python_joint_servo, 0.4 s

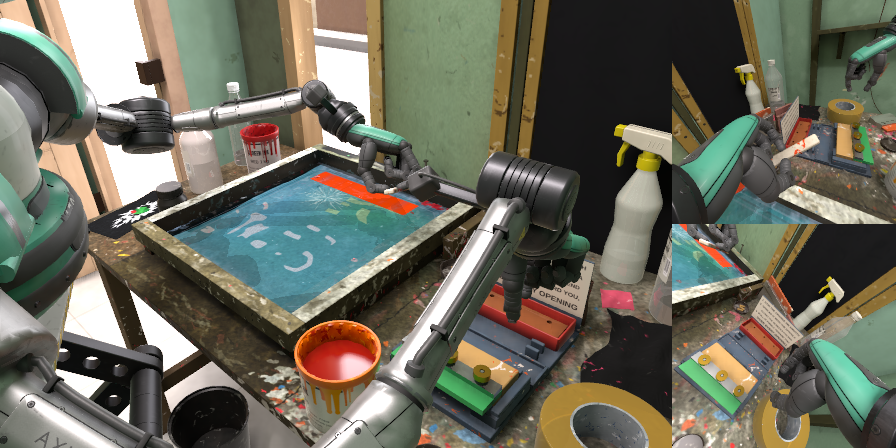R joints 59 38 -38 91 62 -75 -5, 599 -164 196, -1 1 -100, 78 62 0, 18, tips 15 23 124, 15 70 126, 6 43 74, -10 40 66, -22 39 59. L joints 48 50 -37 93 93 -50 1, 576 156 185, -7 -57 -82, -90 39 -19, 5, tips 17 -33 107, 18 -59 109, 7 -45 63, -10 -43 56, -22 -41 51. Torso joints 223. Base. Camera 277 -567 597, 22 83 -51, 95 -30 -7
right.servo_j([1.023, 0.667, -0.661, 1.596, 1.080, -1.312, -0.096])
right.gripper.move(0.018)
right.move_thumb(0.015, 0.023, 0.124)
right.move_index(0.015, 0.070, 0.126)
right.move_middle(0.006, 0.043, 0.074)
right.move_ring(-0.010, 0.040, 0.066)
right.move_little(-0.022, 0.039, 0.059)
left.servo_j([0.830, 0.880, -0.654, 1.618, 1.626, -0.877, 0.010])
left.gripper.move(0.005)
left.move_thumb(0.017, -0.033, 0.107)
left.move_index(0.018, -0.059, 0.109)
left.move_middle(0.007, -0.045, 0.063)
left.move_ring(-0.010, -0.043, 0.056)
left.move_little(-0.022, -0.041, 0.051)
torso.move(0.223)
base.move(0.000, 0.000, 0.000)

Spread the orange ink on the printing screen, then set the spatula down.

right.servo_j([1.022, 0.667, -0.661, 1.595, 1.080, -1.311, -0.096])
right.move_little(-0.021, 0.039, 0.059)
left.servo_j([0.969, 0.724, -0.855, 1.654, 1.444, -1.069, -0.173])
left.gripper.move(0.000)
left.move_thumb(0.019, -0.045, 0.101)
left.move_index(0.021, -0.048, 0.102)
left.move_middle(0.007, -0.045, 0.062)
left.move_little(-0.021, -0.041, 0.051)
